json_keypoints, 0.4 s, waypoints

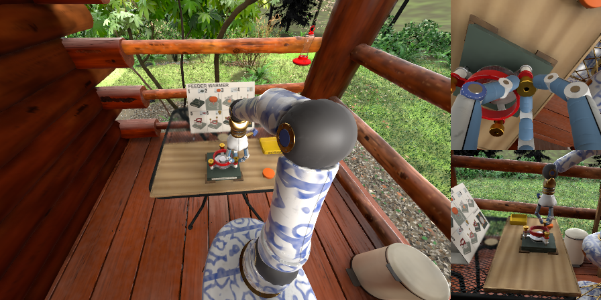R 451 7 848, 0 0 -100, -99 14 0, 20, tips 0 -18 146, 16 9 146, -16 9 146. Camera 19 137 1378, 67 -12 -73, -18 -98 0
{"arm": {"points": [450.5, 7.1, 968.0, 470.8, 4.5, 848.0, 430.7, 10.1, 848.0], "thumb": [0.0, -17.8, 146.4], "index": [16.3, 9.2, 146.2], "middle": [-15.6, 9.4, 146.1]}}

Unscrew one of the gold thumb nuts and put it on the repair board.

{"arm": {"points": [449.9, 6.7, 981.7, 462.6, 4.3, 861.7, 437.6, 9.6, 861.7], "thumb": [0.0, -9.4, 143.4], "index": [5.2, 0.4, 139.7], "middle": [-4.4, 4.4, 140.9]}}
